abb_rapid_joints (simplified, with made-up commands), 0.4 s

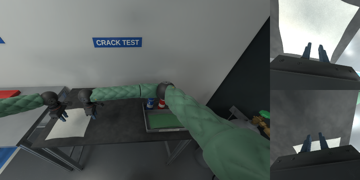R joints 73 2 -92 95 -108 89 2, 600 279 77, -1 -1 -100, -100 -3 1, 26. L joints 98 79 -121 118 80 -68 -47, 594 498 73, 0 0 -100, -100 -4 0, 26. Torso joints 747. Base. Camera 148 4 696, 77 -5 -64, -6 -100 1
T_ROB_R: MoveAbsJ [72.6,2.2,-92.1,95.0,-107.6,88.9,1.6], v10, fine, tool0;
T_ROB_R: g_MoveTo 26.3;
T_ROB_L: MoveAbsJ [97.5,78.6,-120.7,117.7,79.7,-68.5,-47.1], v10, fine, tool0;
T_ROB_L: g_MoveTo 25.5;
Set_torso [747.2];
Set_base [0.0,0.0,0.0];

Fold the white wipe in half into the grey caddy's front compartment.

T_ROB_R: MoveAbsJ [71.3,-6.2,-93.3,83.7,-108.7,86.6,-0.8], v300, fine, tool0;
T_ROB_L: MoveAbsJ [94.6,81.4,-119.7,110.7,80.7,-66.1,-56.6], v300, fine, tool0;
